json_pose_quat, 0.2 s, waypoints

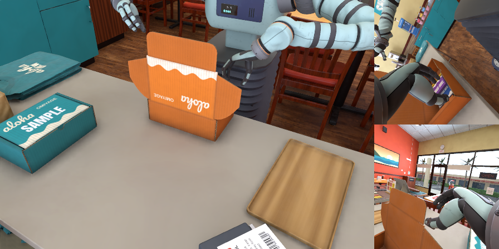R 540 -152 1108, 18 74 -64, 87 18 45, 35, tips 12 15 104, 17 63 105, 3 63 105. L 394 108 936, 21 -7 -98, 2 100 -7, 39, tips 12 -13 104, 18 -65 106, 4 -65 105. Base. Camera 1203 347 1373, -71 -36 -60, -46 89 1
{"right": {"position": [0.540, -0.152, 1.108], "rotation": [0.145, -0.501, -0.756, -0.396], "gripper": 0.035, "thumb": [0.012, 0.015, 0.104], "index": [0.017, 0.063, 0.105], "middle": [0.003, 0.063, 0.105]}, "left": {"position": [0.394, 0.108, 0.936], "rotation": [0.106, 0.008, 0.994, -0.035], "gripper": 0.039, "thumb": [0.012, -0.013, 0.104], "index": [0.018, -0.065, 0.106], "middle": [0.004, -0.065, 0.105]}, "base": [0.000, 0.000, 0.000]}

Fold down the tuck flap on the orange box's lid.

{"right": {"position": [0.552, -0.147, 1.125], "rotation": [0.226, -0.540, -0.693, -0.421], "thumb": [0.013, 0.015, 0.104], "index": [0.017, 0.064, 0.105]}, "left": {"thumb": [0.013, -0.013, 0.104]}}
